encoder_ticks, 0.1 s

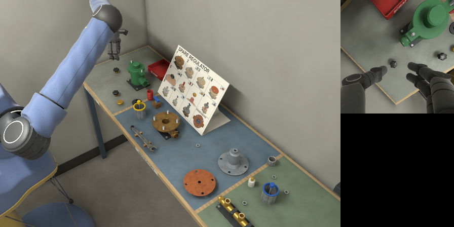R joints 118 -7 -118 71 -69 35 -50, 831 221 150, 1 0 -100, -80 -60 0, 49, tips 0 -37 177, 15 36 178, -15 35 178. Torso joints 566. Base. Camera -139 -1196 1233, 51 52 -68, 70 -72 -2
3387,1966,708,2851,1260,2451,1484,49,0,-37,177,15,36,178,-15,35,178,566,0,0,2048

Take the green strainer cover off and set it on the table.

3402,2015,714,2882,1239,2452,1631,50,0,-37,177,15,36,179,-15,35,177,566,0,0,2048
